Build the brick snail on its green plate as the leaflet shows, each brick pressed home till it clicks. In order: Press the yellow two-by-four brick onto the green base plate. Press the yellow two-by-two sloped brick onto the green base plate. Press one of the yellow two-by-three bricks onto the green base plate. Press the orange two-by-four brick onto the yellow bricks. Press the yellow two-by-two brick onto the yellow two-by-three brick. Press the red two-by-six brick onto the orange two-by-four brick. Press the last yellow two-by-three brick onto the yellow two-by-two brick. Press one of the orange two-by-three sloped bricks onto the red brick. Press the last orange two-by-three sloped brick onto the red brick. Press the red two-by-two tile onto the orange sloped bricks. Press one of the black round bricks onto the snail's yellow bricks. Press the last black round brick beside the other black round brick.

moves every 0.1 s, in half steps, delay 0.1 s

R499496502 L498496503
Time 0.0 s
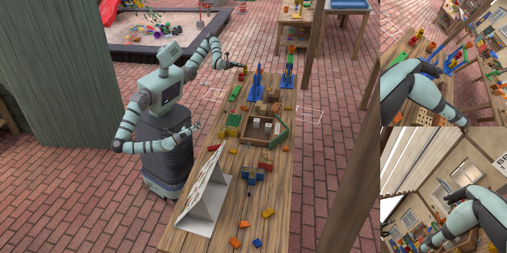C536 R484743583549483586578465448081t513490603i518589604m503590605e373759560 L576708698598515486493460408080t513510603i518411604m503411605e524675751

R499490502e501486494 L496490502e485472491
R496474502498500499500e502458489 L495474504498500499500e456422476
R493456503e503434488 L494454506e439390466
R493446503e504426489 L491446507e439386458
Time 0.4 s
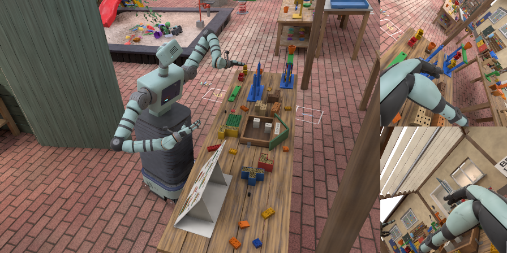C536 R484737584548483586578465449081t513490603i518589604m503590605e373750558 L576702699598514486493460409080t513510603i518411604m503411605e515660747

R497448501e506426490 L495448504e448398455
R500456500e508432491 L500454500e470422465
R503468499e508440495 L504468498e496448479
Re509456496 L505486499e511468486
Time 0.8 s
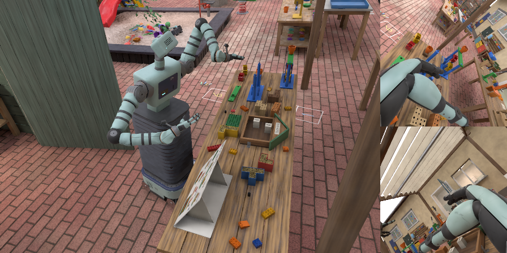C536 R484727583548483586578465449081t513490603i518589604m503590605e374735556 L575693699598514486493460409080t513510603i518411604m503411605e508642739

R502498501502500501500 L503498499e510488492
L499500502502500501500
hold
hold
